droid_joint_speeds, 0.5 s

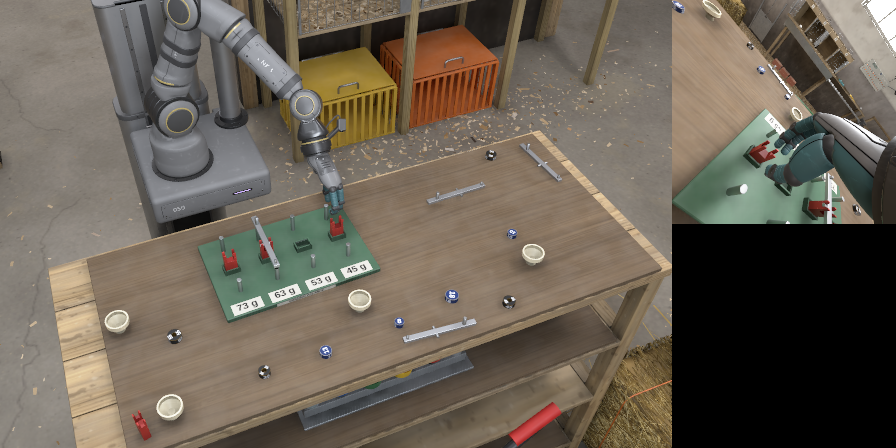R joints -97 13 -55 118 -31 31 67, 405 254 108, 1 -2 -100, 100 1 1, 24, tips 13 21 105, 20 57 106, 6 58 106. Torso joints 532. Base. Camera 1422 -141 1160, -65 26 -72, 38 93 -1

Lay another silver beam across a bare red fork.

[-0.01, -0.01, -0.01, 0.01, -0.01, -0.01, 0.01, 0.71, 0.000, 0.000, 0.000, 0.000, 0.000, 0.000, 0.000, 0.000, 0.000, 0.000, 0.000, 0.000, 0.000]
